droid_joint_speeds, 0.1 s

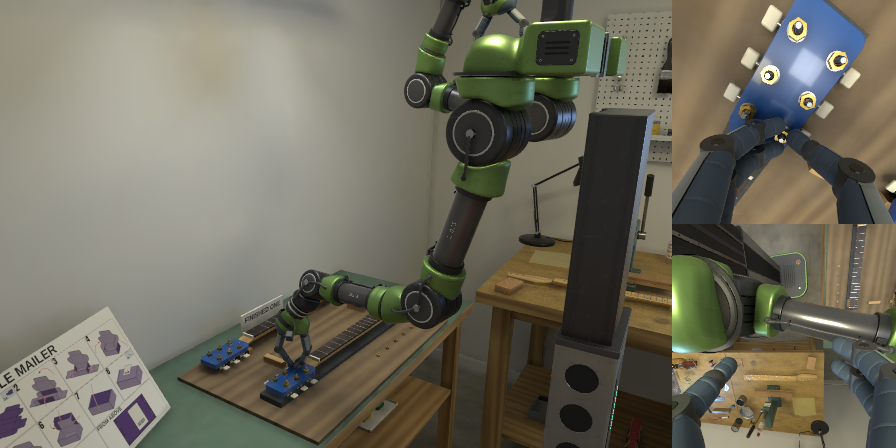R joints 14 93 114 9 104 -9, 222 -274 1747, -17 4 -98, 99 0 -17, 90, tips 0 -54 146, 12 53 147, -12 53 147. L joints -9 10 77 -26 -56 -136, 574 179 927, -2 0 -100, 90 44 -2, 1, tips 0 11 145, 12 -8 146, -12 -7 146. Torso joints 836. Base. Camera -215 1189 1672, 53 -81 -27, -84 -55 1

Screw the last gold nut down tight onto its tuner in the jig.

[0.00, 0.00, 0.00, 0.00, 0.00, 0.00, 0.29, 0.000, 0.000, 0.000, 0.000, 0.000, 0.000, 0.000, 0.000, 0.000, 0.04, 0.00, 0.02, 0.20, 0.03, -0.36, 1.00, 0.000, 0.040, 0.020, 0.000, -0.010, 0.010, 0.000, -0.015, 0.012, 0.000, 0.000, 0.000, 0.00]
